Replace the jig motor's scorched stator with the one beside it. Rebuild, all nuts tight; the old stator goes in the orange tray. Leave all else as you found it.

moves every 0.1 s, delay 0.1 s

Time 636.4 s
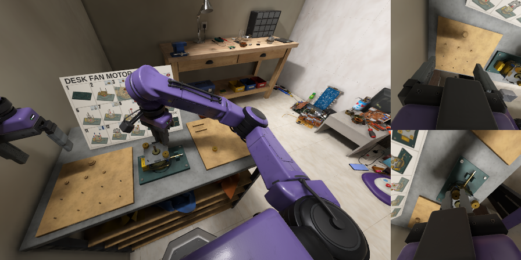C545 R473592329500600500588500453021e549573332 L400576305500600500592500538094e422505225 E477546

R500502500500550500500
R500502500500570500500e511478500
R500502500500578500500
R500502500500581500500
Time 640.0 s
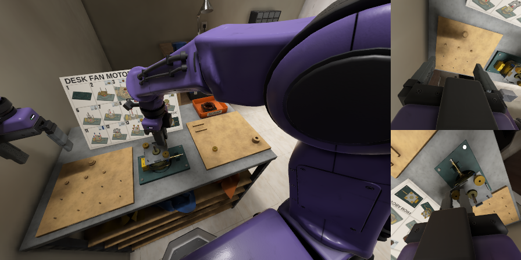C545 R473592329500600500483500402021e531508275 L400576305500600500592500538094e422505225 E477546

hold
hold
hold
R500501499500494500510
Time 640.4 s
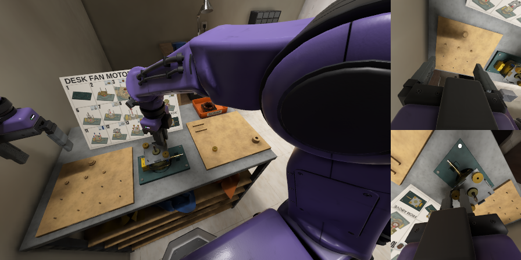C545 R473592329500600500475500403021e529508274 L400576305500600500592500538094e422505225 E477546

R500501499500485500500
R500501500500466500500
R500500500500447500500
R500500500500432500500e523500529
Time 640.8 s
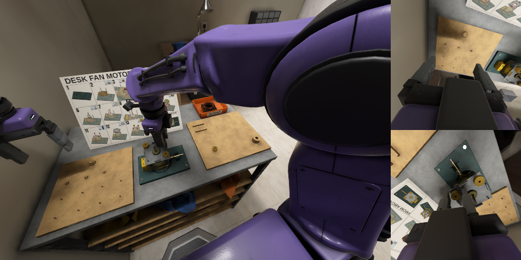C545 R473593328500600500495500400031e531508275 L400576305500600500592500538094e422505225 E477546

R500499500500425500500
R500500501500423500500
R500499501500423500500e526507536
R500500500500422500500
